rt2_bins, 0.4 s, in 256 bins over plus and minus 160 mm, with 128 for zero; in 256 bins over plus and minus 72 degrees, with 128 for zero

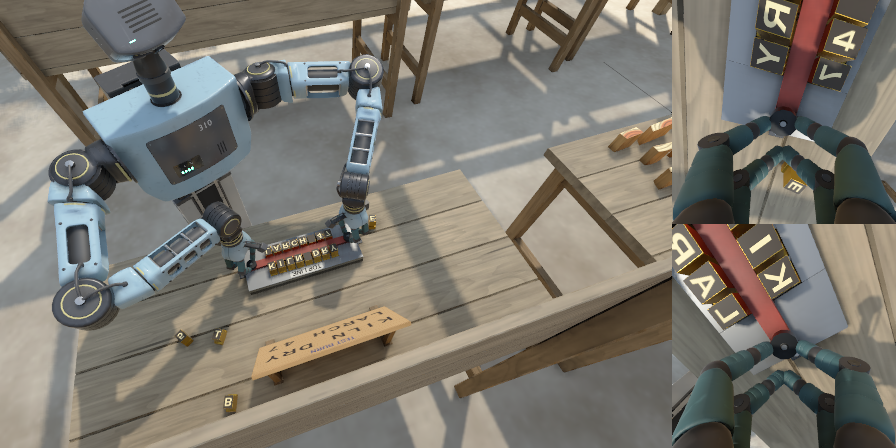R 283 -60 915, 0 -1 -100, 59 -81 1, 21, tips 18 -18 130, 19 19 130, -19 5 130, -19 -5 130. L 425 244 915, 1 0 -100, -99 17 -1, 21, tips 19 18 130, 19 -20 130, -19 -6 130, -19 3 131. Base. Camera 797 -151 1791, -41 36 -84, 68 74 -1

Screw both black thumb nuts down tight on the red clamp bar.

0 126 133 128 128 128 97 240 128 128 128 127 128 128 128 128 128 128 128 128 132 126 128 128 128 97 240 128 128 128 128 128 128 128 128 128 128 128 128 128 128 128
